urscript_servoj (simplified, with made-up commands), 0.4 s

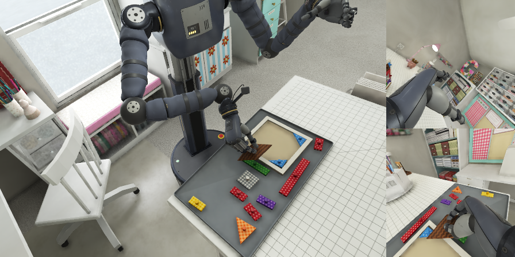R joints 56 32 -87 109 2 -87 154, 574 -79 93, 58 40 -71, 56 -83 0, 1, tips 16 33 124, 16 56 125, 7 44 68, -10 41 61, -21 40 55. L joints 17 21 18 127 74 -54 53, 510 222 433, 31 -95 5, -91 -31 -29, 96, tips 15 12 123, 21 -106 124, 4 -106 125, -13 -107 122, -28 -104 102. Torso joints 847. Camera 957 -444 794, -63 26 -74, 51 85 -14
right: servoj([0.9757, 0.5581, -1.5177, 1.9058, 0.0395, -1.5266, 2.6803])
right: rq_move(252)
right: set_thumb([0.016, 0.033, 0.124])
right: set_index([0.016, 0.056, 0.125])
right: set_middle([0.007, 0.044, 0.068])
right: set_ring([-0.010, 0.041, 0.061])
right: set_little([-0.021, 0.040, 0.055])
left: servoj([0.2966, 0.3668, 0.3165, 2.2094, 1.2963, -0.9358, 0.9268])
left: rq_move(0)
left: set_thumb([0.015, 0.012, 0.123])
left: set_index([0.021, -0.106, 0.124])
left: set_middle([0.004, -0.106, 0.125])
left: set_ring([-0.013, -0.107, 0.122])
left: set_little([-0.028, -0.104, 0.102])
set_torso([0.847])

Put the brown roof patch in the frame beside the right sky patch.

right: servoj([0.9589, 0.2476, -1.4923, 1.6570, 0.0168, -1.6318, 2.6865])
right: rq_move(255)
right: set_thumb([0.016, 0.037, 0.124])
right: set_index([0.017, 0.051, 0.124])
right: set_middle([0.007, 0.044, 0.069])
right: set_ring([-0.010, 0.041, 0.062])
left: servoj([0.2982, 0.3670, 0.3156, 2.2099, 1.2952, -0.9362, 0.9288])
